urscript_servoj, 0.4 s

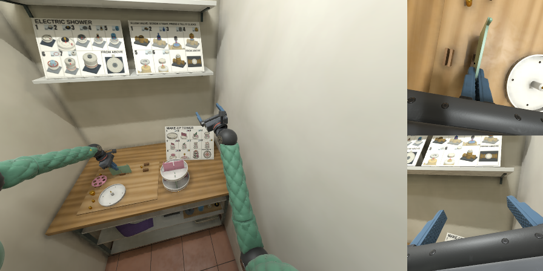R joints 21 -5 -18 117 17 -35 154, 816 48 1395, 85 48 24, 42 -87 26, 110. L joints 63 63 -94 59 -63 57 -90, 773 719 908, 10 -33 -94, -96 -30 0, 3. Torso joints 941. Base. Camera 152 16 1715, 80 6 -59, 8 -100 0
servoj([0.3631, -0.0855, -0.3169, 2.0486, 0.3045, -0.6091, 2.6950]) # right
rq_move(0) # right
servoj([1.1026, 1.1056, -1.6426, 1.0365, -1.0968, 0.9967, -1.5645]) # left
rq_move(247) # left
set_torso([0.941])
set_base([0.000, 0.000, 0.0000])

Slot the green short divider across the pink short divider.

servoj([0.3628, -0.0847, -0.3163, 2.0502, 0.3052, -0.6096, 2.6954]) # right
servoj([1.1910, 1.2005, -1.6433, 1.2406, -1.1889, 0.9966, -1.3198]) # left
rq_move(255) # left
set_base([0.000, 0.000, 0.0001])
